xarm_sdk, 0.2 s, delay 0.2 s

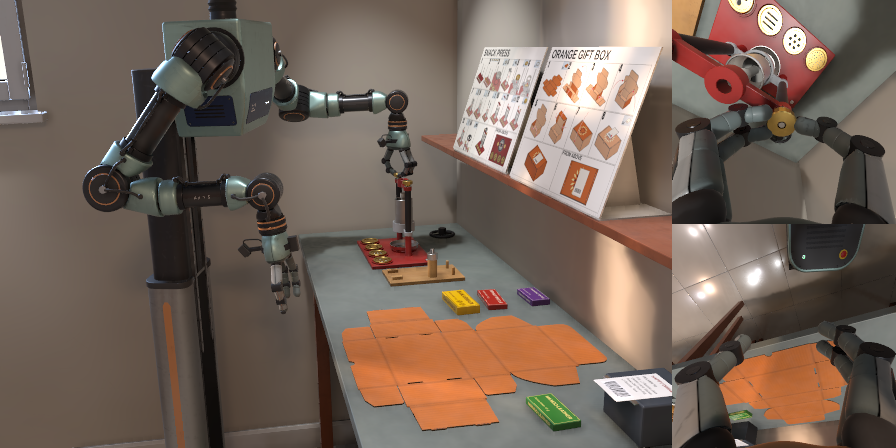R 215 -248 128, 14 0 -99, 0 100 0, 74, tips 0 -46 145, 12 45 147, -12 45 147. L 420 553 234, 0 0 -100, -72 69 1, 21, tips 0 19 129, 12 -19 130, -12 -19 130. Base. Camera 513 -1608 645, -13 96 -25, 99 13 -4
right.set_servo_cartesian([215.5, -247.9, 127.8, 179.9, 8.0, 179.9])
right.set_gripper_position(498)
right.move_thumb(0.0, -46.1, 145.2)
right.move_index(11.5, 45.0, 146.7)
right.move_middle(-11.5, 44.9, 146.7)
left.set_servo_cartesian([420.3, 553.1, 233.8, 179.7, -0.1, -133.7])
left.set_gripper_position(139)
left.move_thumb(0.0, 18.8, 128.9)
left.move_index(11.5, -19.2, 130.4)
left.move_middle(-11.5, -18.8, 130.4)
base.move(0.0, 0.0, 0.0)

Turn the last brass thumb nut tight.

right.set_servo_cartesian([215.6, -248.4, 127.7, 179.9, 8.0, 179.9])
right.set_gripper_position(501)
right.move_thumb(0.0, -46.3, 145.2)
right.move_index(11.5, 45.3, 146.8)
right.move_middle(-11.5, 45.2, 146.7)
left.set_servo_cartesian([422.7, 552.1, 234.4, 179.8, -0.1, -186.0])
left.set_gripper_position(40)
left.move_thumb(0.0, 10.5, 125.0)
left.move_index(11.5, -11.9, 127.6)
left.move_middle(-11.5, -12.3, 127.8)
base.move(0.0, -0.1, 0.0)
